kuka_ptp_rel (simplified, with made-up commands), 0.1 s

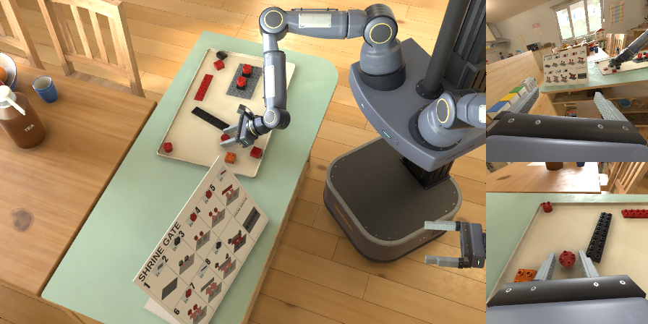R joints 29 78 45 93 36 -81 117, 626 -234 744, 65 -48 -59, -59 -81 0, 46. L joints 70 25 1 95 65 89 22, 385 480 986, 78 -61 -16, -62 -71 -33, 110. Torso joints 458. Base. Camera 979 804 2220, -20 -52 -83, -89 46 -7

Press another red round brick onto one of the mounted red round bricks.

R: PTP_REL {A1 0.09, A2 -0.03, A3 -0.08, A4 0.05, A5 -0.14, A6 0.25, A7 -0.11}
R: GRIP(5.9)
